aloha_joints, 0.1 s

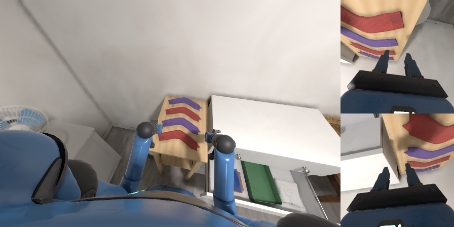R joints -12 -6 138 -7 -97 9, 464 -160 437, 59 0 -81, 0 100 0, 45. L joints -10 -7 139 -6 -96 8, 463 171 436, 59 0 -81, 0 100 0, 43. Torso joints 697. Base. Head 11 52. Camera 106 15 1054, 61 12 -78, 20 -98 0
[-0.178, -0.120, 2.421, -0.105, -1.680, 0.134, 0.46, -0.211, -0.110, 2.414, -0.120, -1.685, 0.158, 0.47, 0.697, 0.000, 0.000, 0.000, 0.200, 0.900]

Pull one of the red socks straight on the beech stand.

[-0.187, -0.123, 2.427, -0.112, -1.683, 0.139, 0.46, -0.205, -0.116, 2.420, -0.115, -1.683, 0.154, 0.47, 0.697, 0.023, 0.021, 0.000, 0.201, 0.900]
